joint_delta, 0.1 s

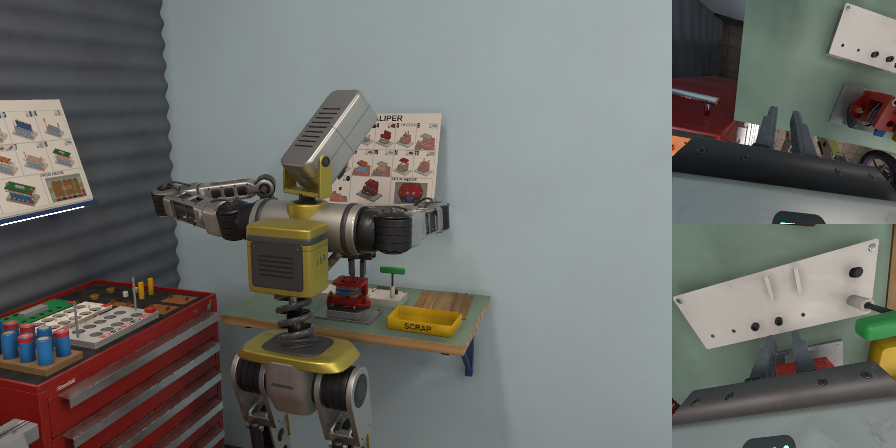R joints 87 7 -95 82 -92 85 -107, 440 34 77, 0 -1 -100, 3 -100 1, 22. L joints 108 77 -93 141 -83 93 -113, 301 261 182, 14 1 -99, 6 -100 0, 19. Torso joints 474. Base. Camera -1371 -723 651, 89 41 -20, 41 -91 -1

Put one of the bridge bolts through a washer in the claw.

R487485494460493486473500 L498507501501499499488500 B500500500
